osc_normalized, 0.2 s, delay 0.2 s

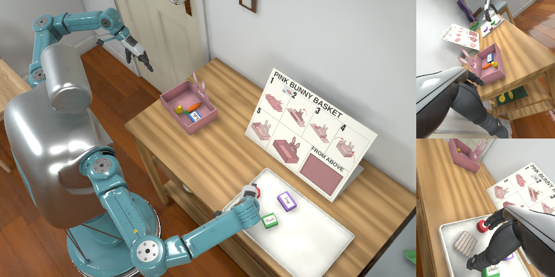R 446 -521 74, 1 1 -100, 77 64 1, 79, tips 15 -1 125, 21 93 125, 4 94 126. L 482 233 132, -1 1 -100, -42 91 1, 72, tips 15 12 123, 16 -106 123, 7 -44 75. Base. Camera 109 -930 1268, 27 49 -83, 80 -59 -8

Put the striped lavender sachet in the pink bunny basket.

[0.001, 0.000, -0.106, 0.000, 0.000, 0.000, -0.37, 0.001, 0.014, 0.000, 0.000, -0.022, 0.000, 0.000, -0.022, 0.000, 0.000, 0.000, 0.000, 0.000, 0.000, 0.000, -0.49, 0.000, 0.000, 0.000, 0.000, 0.000, 0.000, 0.000, 0.000, 0.000, 0.000, 0.000, 0.000]
